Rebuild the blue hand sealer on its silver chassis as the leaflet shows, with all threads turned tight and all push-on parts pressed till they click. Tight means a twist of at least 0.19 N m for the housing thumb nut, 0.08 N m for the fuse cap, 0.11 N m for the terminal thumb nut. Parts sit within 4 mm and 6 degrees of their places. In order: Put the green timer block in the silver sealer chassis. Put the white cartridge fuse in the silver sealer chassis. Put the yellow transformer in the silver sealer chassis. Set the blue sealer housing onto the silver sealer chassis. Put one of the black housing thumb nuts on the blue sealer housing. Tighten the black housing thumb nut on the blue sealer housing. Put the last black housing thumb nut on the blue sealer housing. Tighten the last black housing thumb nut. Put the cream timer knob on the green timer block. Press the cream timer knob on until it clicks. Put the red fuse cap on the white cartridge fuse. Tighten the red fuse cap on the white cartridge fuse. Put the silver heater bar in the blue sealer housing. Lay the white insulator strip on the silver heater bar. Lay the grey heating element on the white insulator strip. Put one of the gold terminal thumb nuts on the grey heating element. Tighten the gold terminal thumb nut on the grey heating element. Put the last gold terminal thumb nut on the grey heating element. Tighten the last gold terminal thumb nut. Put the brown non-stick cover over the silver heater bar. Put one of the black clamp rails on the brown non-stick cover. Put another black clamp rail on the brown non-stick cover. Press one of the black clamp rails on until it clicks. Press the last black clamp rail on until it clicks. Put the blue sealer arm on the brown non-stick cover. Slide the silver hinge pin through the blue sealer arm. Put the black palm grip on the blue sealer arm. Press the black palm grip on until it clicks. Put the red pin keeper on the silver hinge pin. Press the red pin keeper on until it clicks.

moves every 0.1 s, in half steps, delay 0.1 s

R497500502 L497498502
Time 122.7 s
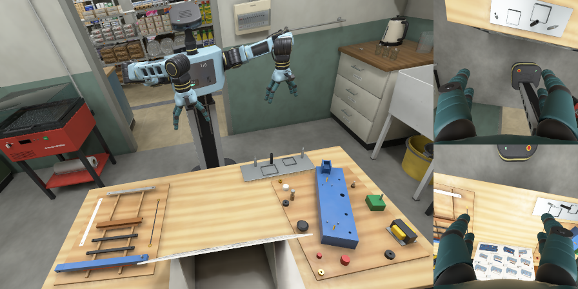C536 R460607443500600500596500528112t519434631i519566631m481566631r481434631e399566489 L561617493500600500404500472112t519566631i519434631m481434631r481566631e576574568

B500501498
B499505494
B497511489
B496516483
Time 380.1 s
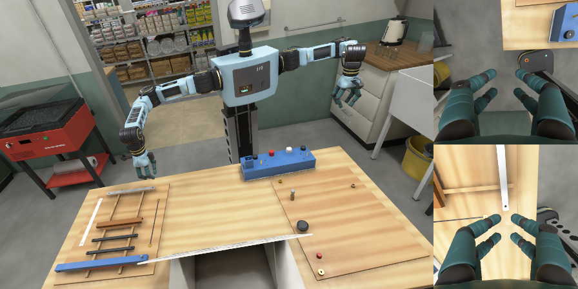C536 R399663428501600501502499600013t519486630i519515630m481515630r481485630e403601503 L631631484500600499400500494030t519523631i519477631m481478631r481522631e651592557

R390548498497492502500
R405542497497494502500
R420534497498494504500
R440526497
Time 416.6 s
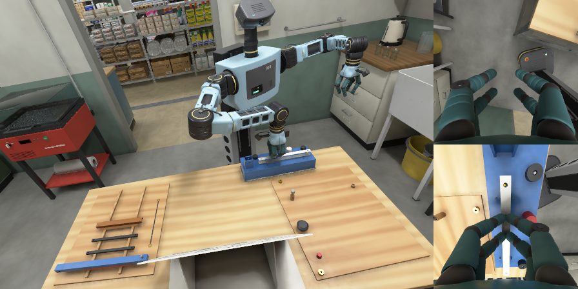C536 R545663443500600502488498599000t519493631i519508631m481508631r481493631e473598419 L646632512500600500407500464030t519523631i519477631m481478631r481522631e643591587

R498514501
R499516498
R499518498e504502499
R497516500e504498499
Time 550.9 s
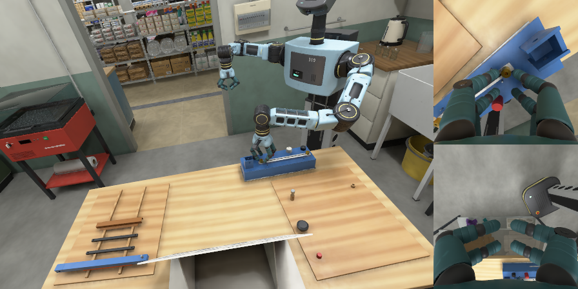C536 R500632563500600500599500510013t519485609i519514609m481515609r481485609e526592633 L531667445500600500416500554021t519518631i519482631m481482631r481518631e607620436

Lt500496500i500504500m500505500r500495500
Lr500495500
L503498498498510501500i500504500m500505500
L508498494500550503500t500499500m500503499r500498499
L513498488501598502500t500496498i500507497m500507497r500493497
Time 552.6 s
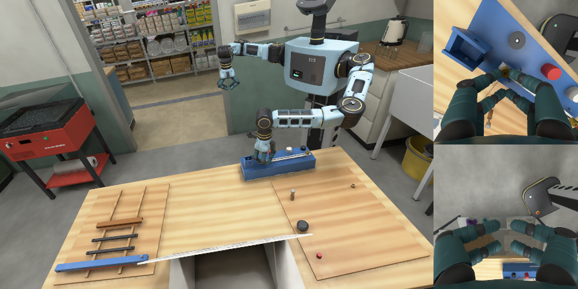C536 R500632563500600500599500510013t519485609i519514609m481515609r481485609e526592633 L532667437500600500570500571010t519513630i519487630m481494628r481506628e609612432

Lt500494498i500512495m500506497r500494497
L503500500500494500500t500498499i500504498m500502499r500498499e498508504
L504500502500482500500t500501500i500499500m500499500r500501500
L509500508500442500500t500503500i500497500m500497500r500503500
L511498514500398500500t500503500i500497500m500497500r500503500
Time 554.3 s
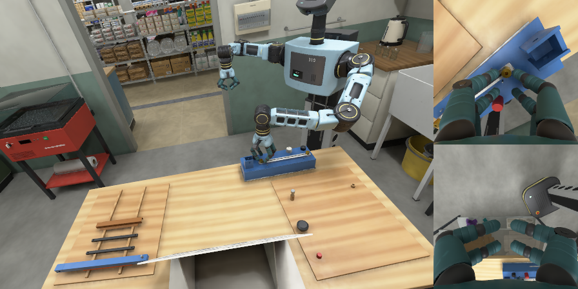C536 R500632563500600500599500510013t519485609i519514609m481515609r481485609e526592633 L531667445500600499416500554021t519518631i519481631m481482631r481518631e608620436

Lt500495500i500504500m500505500r500495500
L503498498500510500500
L508498494500550500500r500495500
L513498488500598500500t500499500i500501500r500498500
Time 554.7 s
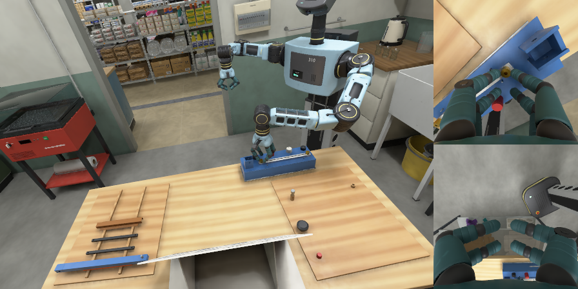C536 R500632563500600500599500510013t519485609i519514609m481515609r481485609e526592633 L531667445500600500417500556014t519515631i519484631m481485631r481515631e607620436

L516500481500636500500t500496498i500506498m500506497r500494497
L515500476502656499500t500492497i500512496m500512495r500488495
L509500476502662499500t500490496i500515494m500514494r500486494
L504498475502664499500
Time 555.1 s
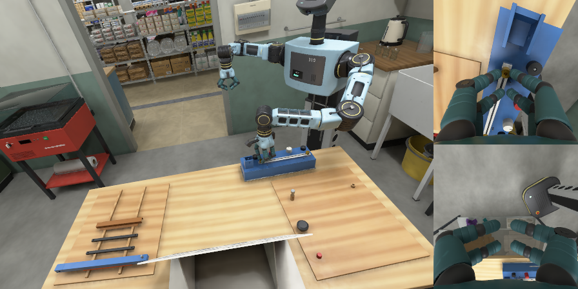C536 R500632563500600500599500510013t519485609i519514609m481515609r481485609e526592633 L533667442500600500472500596011t519513630i519486630m481493628r481507628e609617434

L498498474501664502500t500490496i500515494m500509496r500491496
L495498476501658502500r500492496
L494498482501616502500i500514494m500508496
L497498490500568500500m500507497r500493497
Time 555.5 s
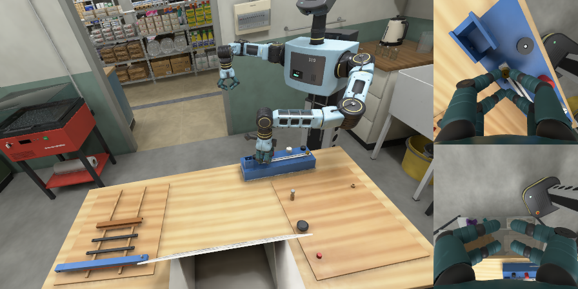C536 R500632563500600500599500510013t519485609i519514609m481515609r481485609e526592633 L533667438500600501555499584010t519513630i519487630m481494628r481506628e609613433

hold
L502498499t499491497i500513495
hold
Lt500492497m500506497r500494497
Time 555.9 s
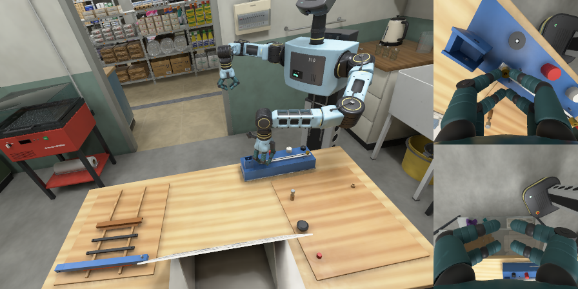C536 R500632563500600500599500510013t519485609i519514609m481515609r481485609e526592633 L532667437501600500570499571010t519513631i519486630m481494628r481506628e609612433

Lt500494498i500509497m500505498r500496498
L503498500500494500500t500498499i500503499m500502499r500498499
L504500502500482500500t500501500i500499500m500499500r500501500e498508504
L508500507500442500500t500503500i500497500m500497500r500503500
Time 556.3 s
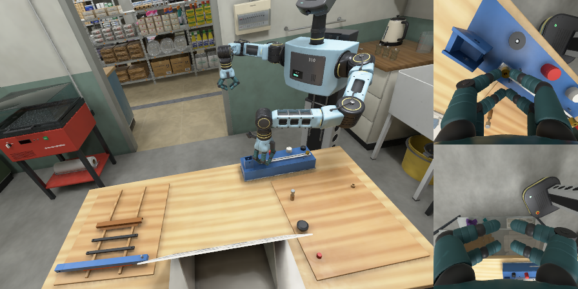C536 R500632563500600500599500510013t519485609i519514609m481515609r481485609e526592633 L532667437501600500569499572012t519513631i519486631m481494628r481507628e609612433

L511500514500398500500t500504500i500496500m500496500r500504500
L513498520500364500500
L510500523500348500500i500499500m500495501r500505501
L504498525500342500500m500494502r500506502
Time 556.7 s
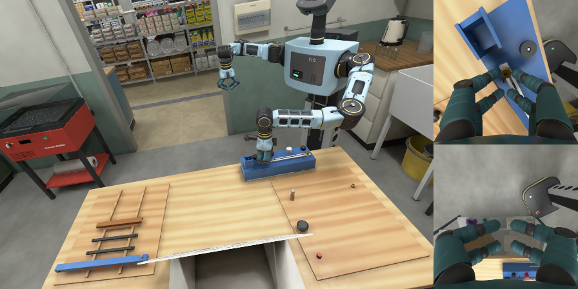C536 R500632563500600500599500510013t519485609i519514609m481515609r481485609e526592633 L533667439500600500525499597019t519517631i519482631m481490628r481510628e609614433

L499500526500340500500i500499500m500494502r500506502e494526515
L492500523500340500500t500501500m500495502r500505502
L490500520500348500500m500496501
L492500513500386500500
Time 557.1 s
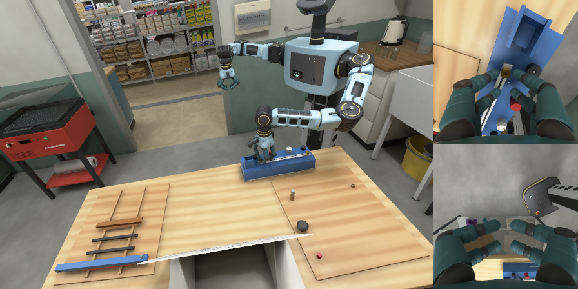C536 R500632563500600500599500510013t519485609i519514609m481515609r481485609e526592633 L532667443500600501443499582021t519518631i519482631m481484631r481517631e609618434

L496498508r500502500
hold
Lr500501500
hold
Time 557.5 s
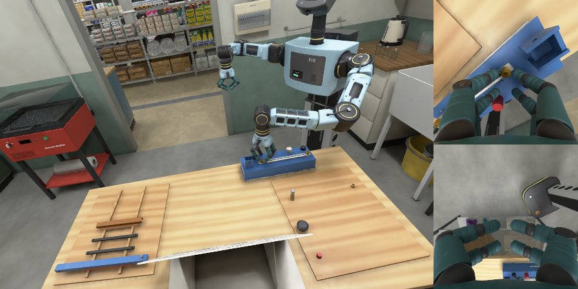C536 R500632563500600500599500510013t519485609i519514609m481515609r481485609e526592633 L531667445500600501416500555021t519519631i519481631m481482631r481518631e607619436

hold
L503500500498500501500t500495500i500504500m500504500r500495500
L504500499497508500500
L510500493498550501500t500495500i500504500m500504500r500495500
L513500488500598500500t500499500i500501500m500502500r500498500
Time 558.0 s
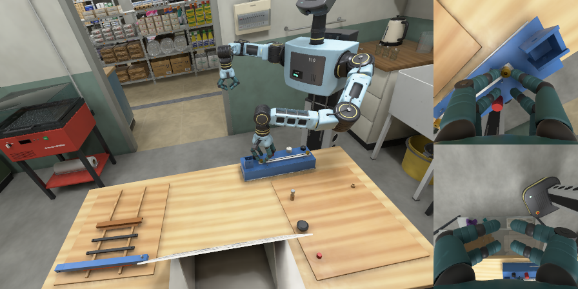C536 R500632563500600500599500510013t519485609i519514609m481515609r481485609e526592633 L531667445500600500417500556015t519515631i519484631m481485631r481515631e607619436

L516500481500636500500t500496499i500506498m500507498r500494498
L515500476500656500500t500492497i500512495m500512495r500488495
L511498474500662500500t500490496i500516494m500514494r500486494
L505498474500664500500i500514494
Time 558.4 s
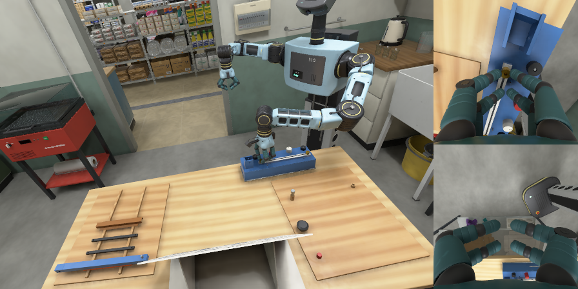C536 R500632563500600500599500510013t519485609i519514609m481515609r481485609e526592633 L533667442500600500472500596011t519513631i519486630m481493628r481507628e609617434

L498498474500666500500t500490496i500515494m500508496r500492496
L493498478500658500500m500507497
L495498484500616500500i500514495r500493497e490492503
L496498491500568500500
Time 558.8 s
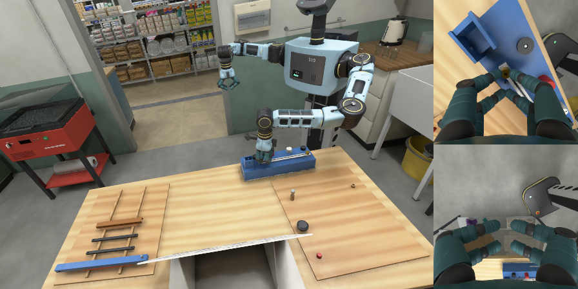C536 R500632563500600500599500510013t519485609i519514609m481515609r481485609e526592633 L533667438500600500555500583010t519513631i519487630m481494628r481506628e610613432

hold
L502498499t500491497i500513495m500506498r500494498
Lt500492497i500512495m500505498r500495498
Li500511495m500504498
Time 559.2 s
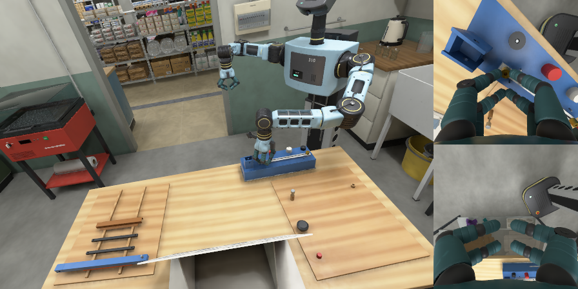C536 R500632563500600500599500510013t519485609i519514609m481515609r481485609e526592633 L532667437500600500571500571010t519513631i519486631m481494628r481506628e609613433

Lt500495498i500508497m500503499r500497499
L503498500501494502500t500498499i500503499m500501499r500499499
L504498502501482502500t500501500i500499500m500499500r500501500
L509498508501442502500t500503500i500497500m500497500r500503500
L511500514500398500500t500504500i500496500m500496500r500504500
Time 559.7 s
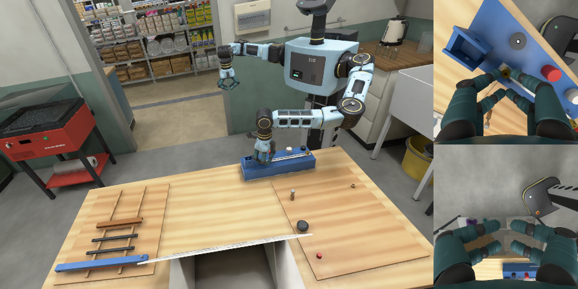C536 R500632563500600500599500510013t519485609i519514609m481515609r481485609e526592633 L532667437500600501567500574013t519514631i519485631m481492628r481507629e609613433

L513500520500364500500
L510500523500348500500m500494501r500506501
L504498525500342500500m500494502r500507502
L499500526500340500500m500494502r500506502
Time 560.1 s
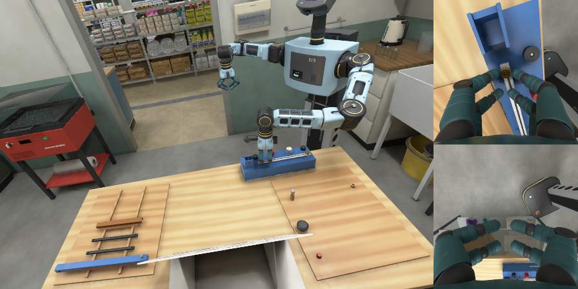C536 R500632563500600500599500510013t519485609i519514609m481515609r481485609e526592633 L533667440499600500504500600020t519518631i519482631m481487629r481512629e610615433

L492500523500338500500r500505501e487524520
L490500520500346500500m500497501r500503501
L492500513500386500500
L496498508500434500500
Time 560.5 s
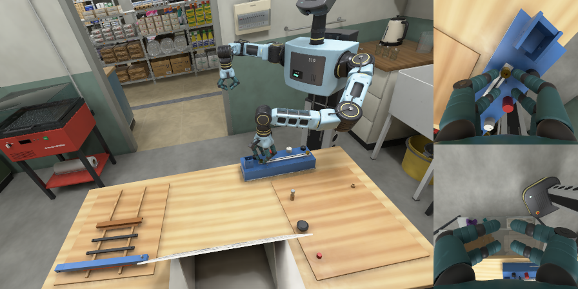C536 R500632563500600500599500510013t519485609i519514609m481515609r481485609e526592633 L532667444500600500428500570020t519518631i519482631m481483631r481518631e608618435

Lt500501500
hold
Lm500499500
hold
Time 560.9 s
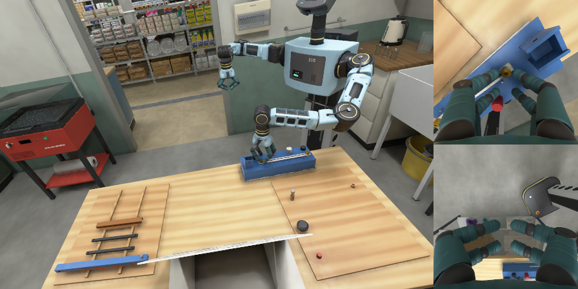C536 R500632563500600500599500510013t519485609i519514609m481515609r481485609e526592633 L531667445500600500416500554021t519519631i519482631m481482631r481518631e607619436

Lt500495500i500505500m500505500r500495500
Lm500505500
L504500499500510500500t500495500
L508500494500550500500t500498499i500504499m500504499r500496499
L513500488500598500500t500494497i500509496m500509496r500491496
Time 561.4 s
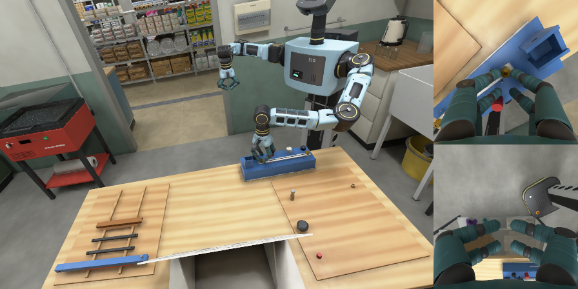C536 R500632563500600500599500510013t519485609i519514609m481515609r481485609e526592633 L531667445500600500417500556013t519514631i519485631m481486631r481514631e607619436

L516500481500636500500t500491496i500515494m500514494r500486494
L515498476500656500500i500516493m500513494r500487494
L508498474500662500500t500491497
L502498473500664500500m500507497
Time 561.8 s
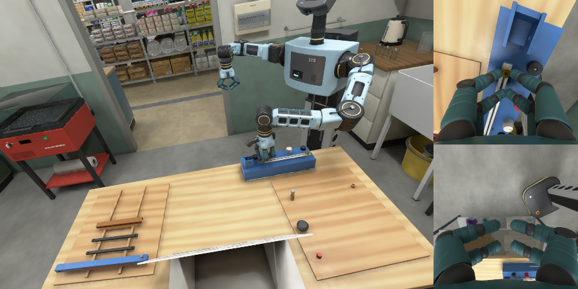C536 R500632563500600500599500510013t519485609i519514609m481515609r481485609e526592633 L533667442500600500472500596010t519513630i519487630m481494628r481506628e609617434

L496498475502664499500
L493498478500658500500
L494498485500616500500
L496498491501568502500
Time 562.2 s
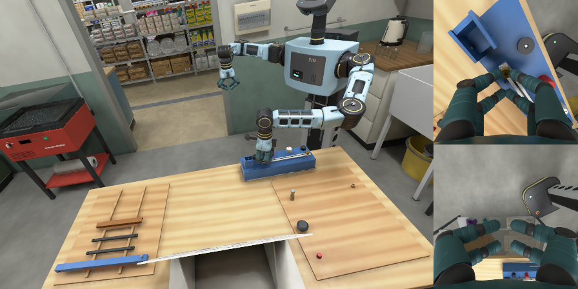C536 R500632563500600500599500510013t519485609i519514609m481515609r481485609e526592633 L533667438500600500555500584010t519513630i519487630m481494628r481506628e609613433

hold
L502498499500510500500
L503498500
hold
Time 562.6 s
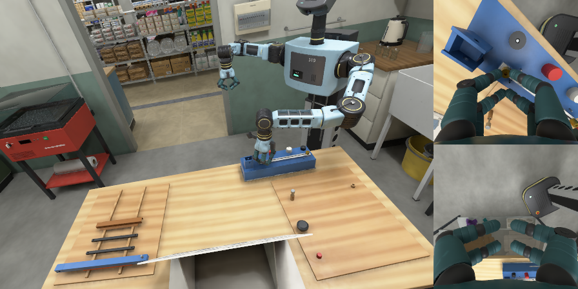C536 R500632563500600500599500510013t519485609i519514609m481515609r481485609e526592633 L532667437500600500571500571010t519513630i519487630m481494628r481506628e609612432

Lt500493498i500511496m500506498r500494498
L504498502500494500500t500498499i500504499m500502499r500498499
L505498504501482502500t500501500i500499500m500499500r500501500e500510503
L509498508501442502500t500503500i500497500m500497500r500503500
L511500514500398500500t500504500i500497500m500497500r500503500
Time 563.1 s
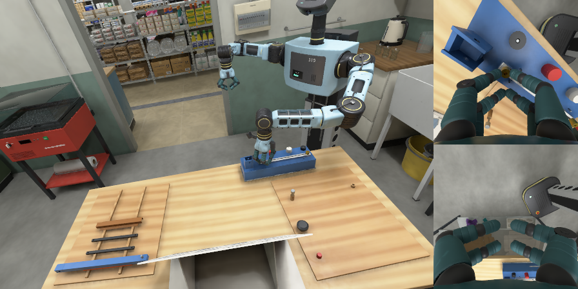C536 R500632563500600500599500510013t519485609i519514609m481515609r481485609e526592633 L532667437500600500569500573012t519514630i519486631m481493628r481507628e609612432

L510500520500364500500t500503500m500497500
L508500524500348500500t500501500m500496501r500504501
L504498525500342500500t500501500i500499500m500494502r500506502
L499500526500340500500i500499500m500493502r500507502
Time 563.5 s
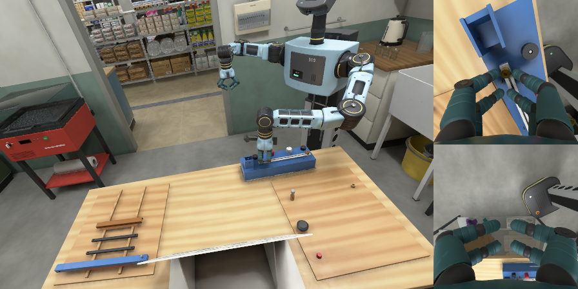C536 R500632563500600500599500510013t519485609i519514609m481515609r481485609e526592633 L533667440500600500515500599018t519517630i519483631m481490628r481510628e610615433

L494500522500338500500i500499500r500506502
L490500520500346500500i500499500m500496501r500504501e483522520
L492500513500386500500r500503501e486520518
L496498508500434500500t500501501
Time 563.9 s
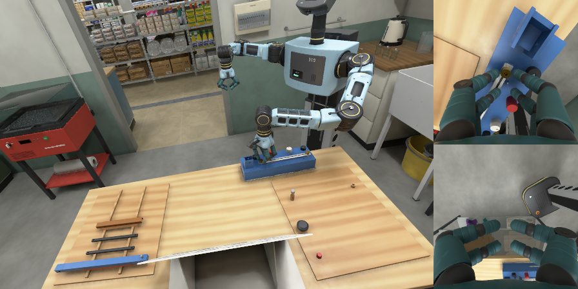C536 R500632563500600500599500510013t519485609i519514609m481515609r481485609e526592633 L532667443500600500435500576020t519518630i519482631m481483630r481517631e609618435

hold
hold
hold
hold
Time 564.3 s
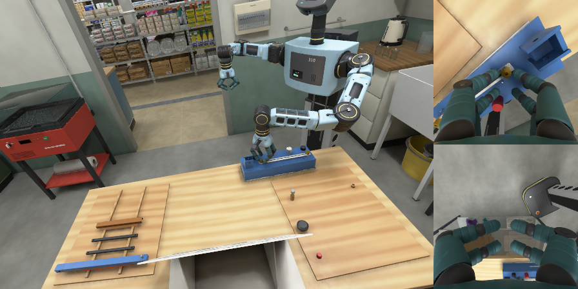C536 R500632563500600500599500510013t519485609i519514609m481515609r481485609e526592633 L531667444500600500416500555021t519519631i519482631m481482631r481518631e608620436

Lt500494500i500505500m500504501r500495500
L503498500500510500500
L506498495500550500500m500504500
L512498489500598500500t500496498i500505498m500505498r500495498
L516500481500636500500t500493497i500511496m500510496r500490496
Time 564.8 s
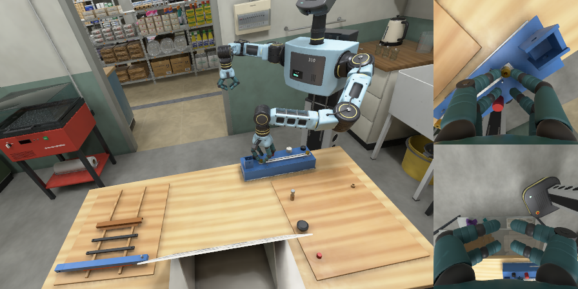C536 R500632563500600500599500510013t519485609i519514609m481515609r481485609e526592633 L531667444500600500420500559013t519514632i519485631m481486631r481514631e607619436

L515500476501656502500t500492496i500513494m500511495r500488495
L508498474501662502500t500492497i500515494m500510496r500490496
L502498473501664502500i500514494
L498498474500664500500
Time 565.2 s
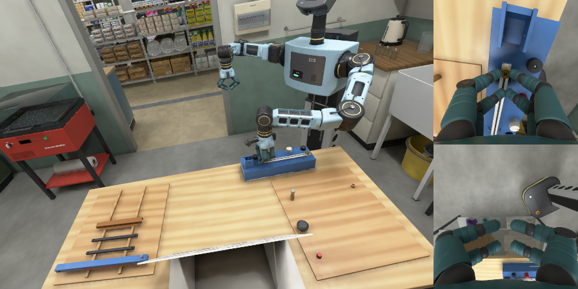C536 R500632563500600500599500510013t519485609i519514609m481515609r481485609e526592633 L533667441500600500483500599010t519513630i519487631m481493628r481506628e610616433

L493498478500658500500t500493497i500512495m500505498r500495498
L494498485500616500500m500504498r500496498
L496498491500568500500t500494497i500511495m500503498r500497498
Li500511496
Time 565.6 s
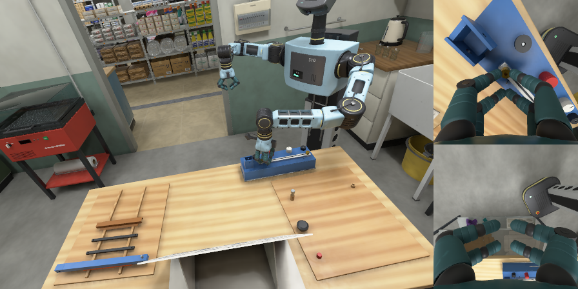C536 R500632563500600500599500510013t519485609i519514609m481515609r481485609e526592633 L532667438500600500561499579010t519513630i519487630m481493628r481506628e609613433

Lt500493497i500512495m500505498r500495498
Lt500491497i500514494m500507497r500493497
hold
Lt500493498i500511496m500506498r500494498
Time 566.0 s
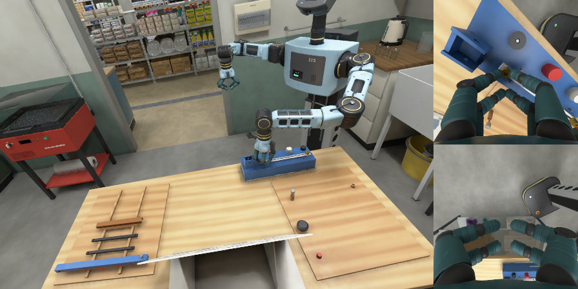C536 R500632563500600500599500510013t519485609i519514609m481515609r481485609e526592633 L532667437500600500570499571010t519513630i519487630m481494628r481506628e609612433

L504498502501494502500t500498499i500504499m500502499r500498499
L505498504501482502500t500501500i500499500m500499500r500501500
L507498510500442500500t500503500i500497500m500497500r500504500
L511498514500400500500t500503500i500497500m500497500e505518504
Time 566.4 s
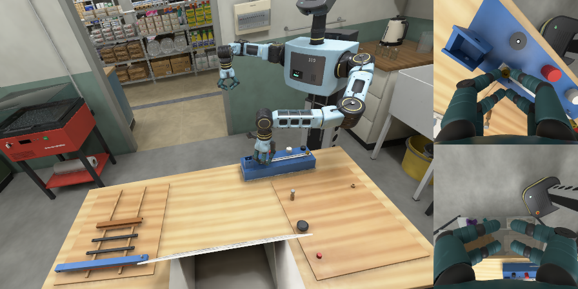C536 R500632563500600500599500510013t519485609i519514609m481515609r481485609e526592633 L532667437500600501567500574013t519514631i519485631m481492628r481507628e609612432

L510498520500364500500
L508500524500348500500m500496501r500504501
L504500525500342500500t500501500i500499500m500494502r500506502
L499500526500340500500t500501500i500499500m500494502r500507502
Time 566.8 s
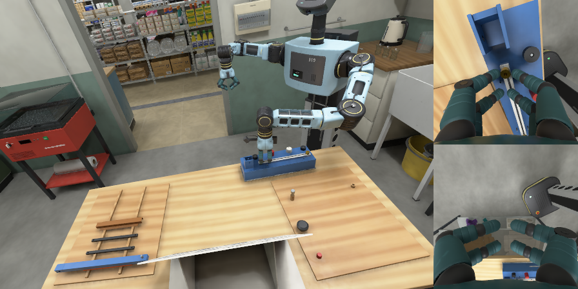C536 R500632563500600500599500510013t519485609i519514609m481515609r481485609e526592633 L533667440500600500504500600018t519517631i519483631m481489629r481511629e610615433

L494498522500340500500t500501500i500499500m500494502
L492500519500346500500i500499500r500504501
L492500513500386500500t500501500
Lr500502501
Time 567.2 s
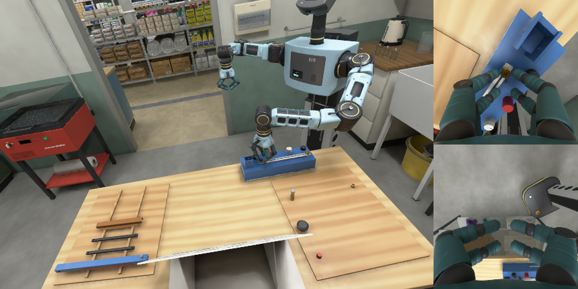C536 R500632563500600500599500510013t519485609i519514609m481515609r481485609e526592633 L532667444500600500428499570020t519518631i519482631m481483631r481517630e608618435

L501500504500472500500m500499500
hold
L503498500
hold
